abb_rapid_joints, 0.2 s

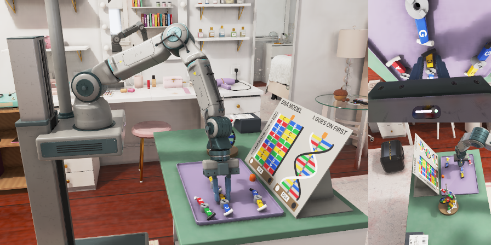R joints 11 60 -32 98 36 21 31, 493 -365 773, 0 -30 -95, 100 -1 1, 26. Torso joints 533. Base. Camera 259 -1268 1319, 12 95 -30, 99 -13 -2
MoveAbsJ [11.1,60.0,-32.5,98.5,36.0,21.0,30.9], vmax, fine, tool0;
g_MoveTo 26.0;
Set_torso [532.6];
Set_base [0.0,0.0,0.0];

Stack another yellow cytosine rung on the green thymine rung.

MoveAbsJ [11.3,59.7,-32.1,98.9,36.2,20.2,30.6], vmax, fine, tool0;
g_MoveTo 0.0;
Set_base [-0.1,0.0,0.0];
